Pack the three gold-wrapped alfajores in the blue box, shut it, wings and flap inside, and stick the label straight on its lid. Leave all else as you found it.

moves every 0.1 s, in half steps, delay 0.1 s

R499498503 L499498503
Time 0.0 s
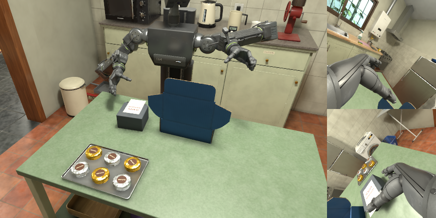C534 R453638500561520423424542450081t513490603i518589604m503590605r489590602l476588586e410664596 L577590466457521412411510545081t513510603i518411604m503411605r489410602l476412586e636586556

R496498500501498502500t500505501i500495501m500495500r500495500l500497502
R488498495502496508500
R478498484504492516500t500504501i500495501m500495500r500495500l500497502
R465496475507488526500t500506501m500499500l500498501
R455494469509484534500t500515502i500493501m500498500
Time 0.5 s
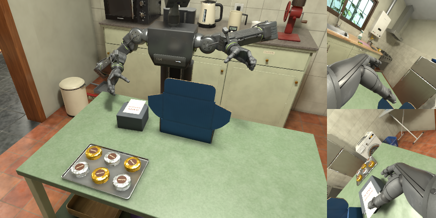C534 R450638498562526426423537448075t513496605i518583606m503584605r490584602l476584588e407661595 L577590466457521412411510545081t513510603i518411604m503411605r489410602l476412586e636586556

R448494464509482538500t500504501i500498500
R444494461510480542500t500508500i500496500m500496500
R443494460510480542500t500492498i500504499m500499500
R443494460511480544500
R445494459510480542500t500492499
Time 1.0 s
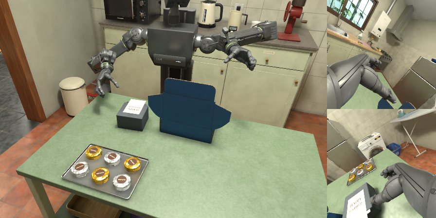C534 R440638491562547437423521440067t513501605i518581606m503582605r490584602l476584588e401652591 L576590466457521412411510545081t513510603i518411604m503411605r489410602l476412586e636586556

R445494459510480542500i500501500m500501500
R445494459510480542500
R446494461510480545500
R446494461510480545500
R446494461511480544500
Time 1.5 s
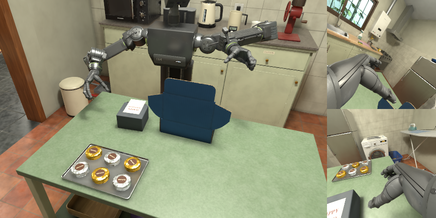C534 R427638482550571452430501429074t513496605i518583605m503583605r490584602l476584588e398642583 L576590466457521412411510545081t513510603i518411604m503411605r489410602l476412586e636586556

R448494460511480544500
R448496460511480544500
R448496460509480543500
R448496460510480542500
R449496459510480542500
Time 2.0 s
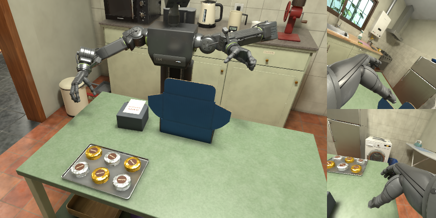C534 R415638473532588465443488419074t513496605i518583605m503583605r490584602l476584588e399635575 L576590466457521412411510545081t513510603i518411604m503411605r489410602l476412586e636586556

R449496459511480544500
R449496459510480545500
R449496459510480545500
R450498460510480545500
R448498461510480545500
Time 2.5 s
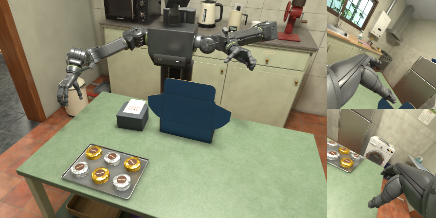C534 R405638465511596475459481411074t513496605i518583605m503583605r490584602l476584588e401631567 L576590466457521412411510545081t513510603i518411604m503411605r489410602l476412586e636586556

R450498460510480545500
R449498459510480545500
R449500459510480545500
R450500460510480545500
R450500460510480545500
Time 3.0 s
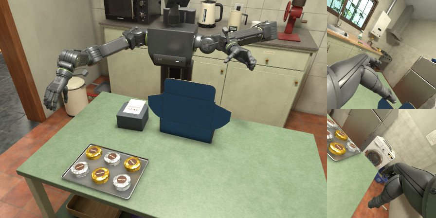C534 R392638456481597483482480404074t513496605i518583605m503583605r490584602l476584588e407623557 L576590466457521412411510545081t513510603i518411604m503411605r489410602l476412586e636586556

R450500460510480545500
R450500460510480545500
R451502462510480542500
R452502464510480540500
R459500469507482535500
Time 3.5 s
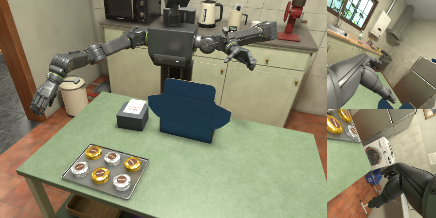C534 R382638449458589486500484401074t513496605i518583605m503583605r490584602l476584588e413618550 L576590466458521412411510545081t513510603i518411604m503411605r489410602l476412586e636586556

R470500477506488529500
R482500487503492519500
R493500495
hold
hold
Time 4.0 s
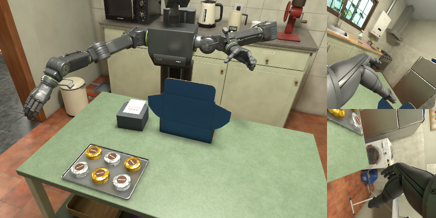C534 R376638445445582486509489401074t513496605i518583605m503583605r490584602l476584588e420613544 L577590466457521412411510545081t513510603i518411604m503411605r489410602l476412586e636586556

hold
hold
hold
R501498506
R502498508
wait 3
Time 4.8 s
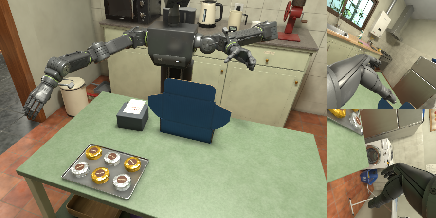C534 R376638445445582485509488401074t513496605i518583605m503583605r490584602l476584588e419614544 L576590466457521412411510545081t513510603i518411604m503411605r489410602l476412586e636586556

hold
B501500505
B503499517
B506499533
B509499547
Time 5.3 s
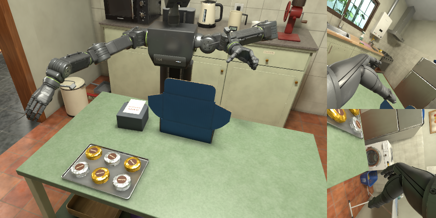C534 R384638437446582482514488402074t513496605i518583605m503583605r490584602l476584588e422614538 L583590468462521410409510541081t513510603i518411604m503411605r489410602l476412586e638586561

B511498558
B512498566
B512498569
B512498566
B511498560
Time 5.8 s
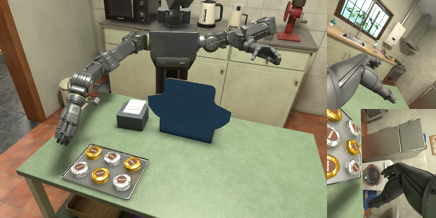C534 R422638406451582471535489407074t513496605i518583605m503583605r490584602l476584588e436614516 L610590479482521404403510520081t513510603i518411604m503411605r489410602l476412586e643586579

B509499550
B507499536
B504499519
hold
hold
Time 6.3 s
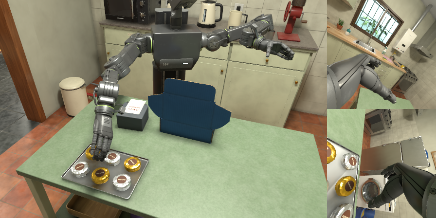C534 R450638391455582465548489413074t513496605i518583605m503583605r490584602l476584588e450614499 L626591489495521402401510507081t513510603i518411604m503411605r489410602l476412586e644587596

hold
hold
L501500502
hold
hold
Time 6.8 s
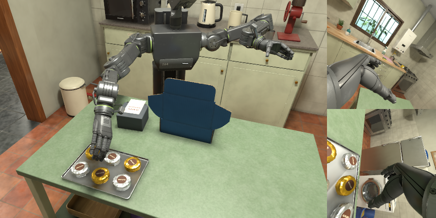C534 R449638391455582465547489413074t513496605i518583605m503583605r490584602l476584588e450614499 L625590489495521402401510507081t513510603i518411604m503411605r489410602l476412586e644586595

hold
R497510504e504510500 L499508503e499508498
R499526503e504526500 L499526503e499524498
R499544503e504544500 L499544503e499542498
R500556504e504554500 L499556503e501552497
R500558504e502556499 L499558503e501554497
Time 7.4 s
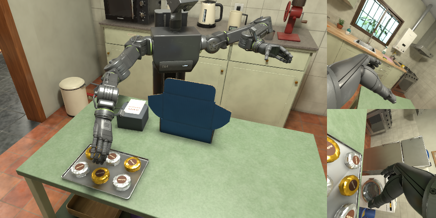C534 R449643391455582465547489413074t513496605i518583605m503583605r490584602l476584588e450617499 L625595489495521402401510507081t513510603i518411604m503411605r489410602l476412586e644590595

R500550504e504552498 L499550503e499550498
R497534504e506538499 L499536503e497538499
hold
hold
hold
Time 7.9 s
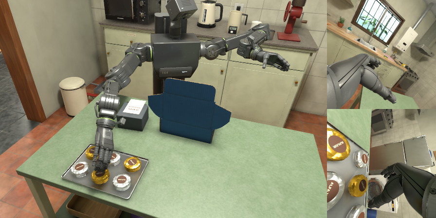C534 R449651391455582465547489413074t513496605i518583605m503583605r490584602l476584588e450627499 L625604489495521402401510507081t513510603i518411604m503411605r489410602l476412586e644600595

hold
R499514503
R501528502
R501548502 L499498503
R501560502
R499564503
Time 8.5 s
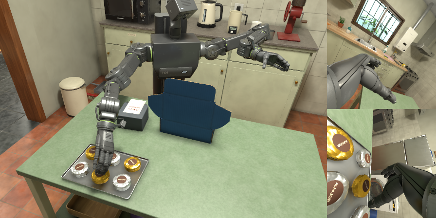C534 R449655391455582465547489413074t513496605i518583605m503583605r490584602l476584588e450629500 L625604489495521402401510507081t513510603i518411604m503411605r489410602l476412586e644600595

R499558503
R499544503
R499530503
hold
hold
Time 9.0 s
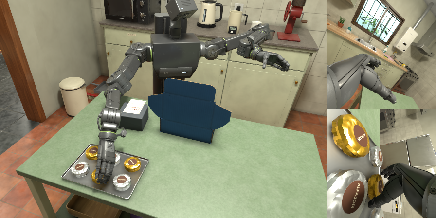C534 R449666391455582465547489413074t513496605i518583605m503583605r490584602l476584588e451635500 L625604489495521402401510507081t513510603i518411604m503411605r489410602l476412586e644600595

hold
hold
Rt500503500i500497500m500497500r500498500
Rt500508500i500492500m500492500r500492500l500496502
Rt500503500i500499500m500499500r500494500l500494503
Rt500507500i500497500m500498500r500494500l501493503
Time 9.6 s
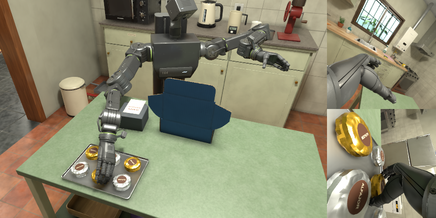C534 R449667391455582465547489413064t513501605i518577605m503578605r490578602l476581589e451635500 L625604489495521402401510507081t513510603i518411604m503411605r489410602l476412586e644600595

Rt500503500i500496500m500496500l500499500
Rt500504500i500496500r500496500l500497501
Rt500499500i500501500m500499500l500497501
Rt500506500i500498500r500497500
Rt500513500i500495500m500499500
Rt500517499i500492500m500496499r500499500
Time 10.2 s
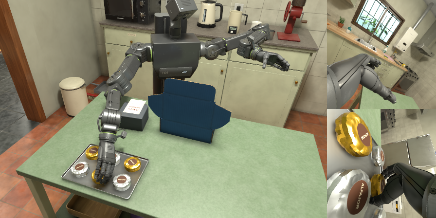C534 R449667391455582465547489413060t513504605i518576605m503577605r490572602l477573592e451635500 L625604489495521402401510507081t513510603i518411604m503411605r489410602l476412586e644600595

Rm500495500
R500490504t501515499i499490500m500493500r500499500l500499499
R499478507l500499499
R503456519498500501500
R506440537499500503500i500490500r500499500
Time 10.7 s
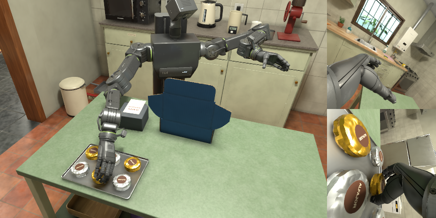C534 R449665391455582465547488413058t513505605i517576605m503576605r490571602l478570593e450634500 L625604489495521402401510507081t513510603i518411604m503411605r489410602l476412586e644600595

R514434570498502505500
R520438600497502508500
R526450624496502509500e393516551
R528458636497500511500
R531466642497498508500
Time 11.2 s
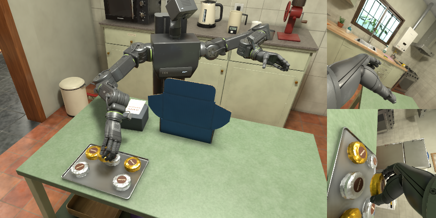C534 R454652410450578462548488413058t513505605i518576605m503576605r490570602l478569593e428638510 L625604489495521402401510507081t513510603i518411604m503411605r489410602l476412586e644600595

R532470644499496507500
R532470644501494506500e429478550
R531470642503492505500e433454548
R532472644504488503500e437436548
R532476644505486502500e443434550
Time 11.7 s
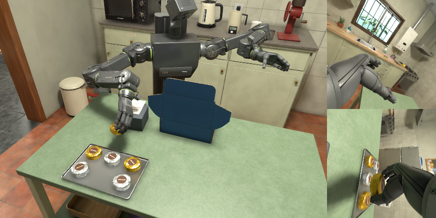C534 R460646436449575459552489415058t513505605i518576605m503576605r490570602l478570593e416636518 L625604489495521402401510507081t513510603i518411604m503411605r489410602l476412586e644600595

R536480643506482499500e450436551 Le500498500
R541484641508478498500e458438549 Le499496498
R554488634509472495500e469442541
R567490625511468494500e484444526
R586494602513464491500e504450503
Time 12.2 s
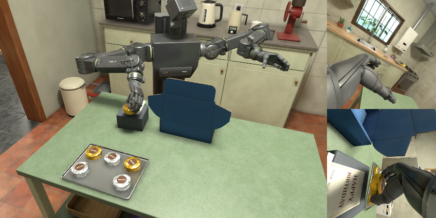C534 R470642464456577454564491424058t513505605i518576605m503576605r490570602l478570593e406623529 L625604489495521402401510507081t513510603i518411604m503411605r489410602l476412586e644599595

R604496575515460490500e521454480
R618496540517456489500e541466456
R624496510517454489500
R626498482519452488500
R625500462519452488500
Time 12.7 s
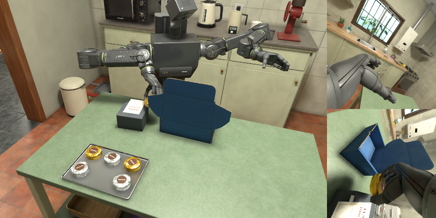C534 R496642474477585452585493448058t513505605i518576605m503576605r490570602l478571593e413614522 L625604489496521402401510507081t513510603i518411604m503411605r489410602l476412586e644599595

R618504450516454487500
R608506444514458488500
R587506450511466490500
R563506461509474491500
R535502477503484494500
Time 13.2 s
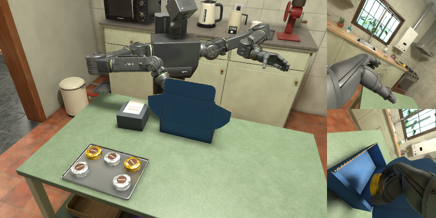C534 R517644464495591458596492472058t513505605i518576605m503576605r490570602l478571593e426615510 L626604489495521402401510507081t513510603i518411604m503411605r489410602l476412586e644599595

hold
hold
hold
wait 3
R498500501
R497500499
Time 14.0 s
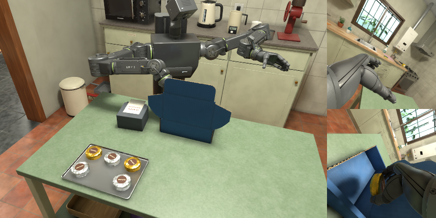C534 R519644462498591458596490475058t513505605i518576605m503576605r490570602l478571593e427616509 L626604489495521402401510507081t513510603i518411604m503411605r489410602l476412586e644599595

hold
hold
Rt499515499i499490500m501495499l499501499
hold
hold
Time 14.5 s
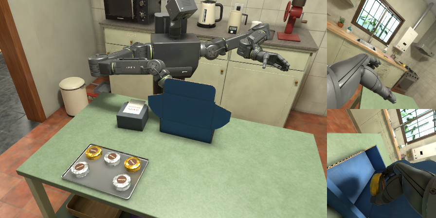C534 R519644462498591458596490475058t512505605i518576605m503576605r490570602l477570593e427616509 L626604489495521402401510507081t513510603i518411604m503411605r489410602l476412586e644599595

R500510504
R498524505
R498550505
R500572504t502515499l500503498
R500584504
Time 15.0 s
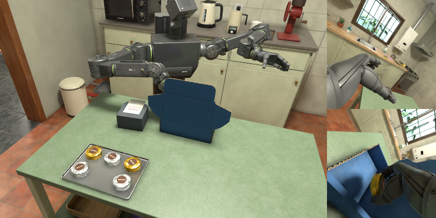C534 R519651462498591458596490475058t512505604i518576605m504576605r490570602l478569593e427619509 L626604489495521402401510507081t513510603i518411604m503411605r489410602l476412586e644599595

R499584503
R497570504
R497552504
R499534503
R499520503
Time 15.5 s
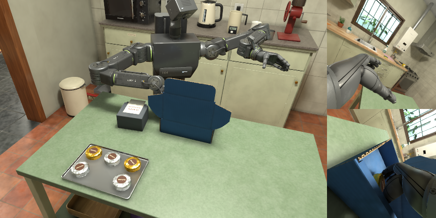C534 R519665463498591458596490475058t513505605i518576605m504576605r490570602l478569593e427626509 L625604489495521402401510507081t513510603i518411604m503411605r489410602l476412586e644599595

R498510501
R498504501
hold
hold
hold
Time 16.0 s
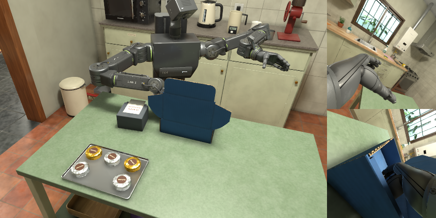C534 R519666462498591458596490475058t513505604i518576605m504576605r490570602l478570593e427627509 L626604489495521402401510507081t513510603i518411604m503411605r489410602l476412586e644599595

Rt500508500i499495500m500497500l499501500
Rt500501500i500500501m500500501l500499500
Rt500499500i500501500m500501500r500501500l500501500
Rt500498500i500501500m500501500r500502500l500502499
Rt500498500i500502500m500502500r500503500l500503499
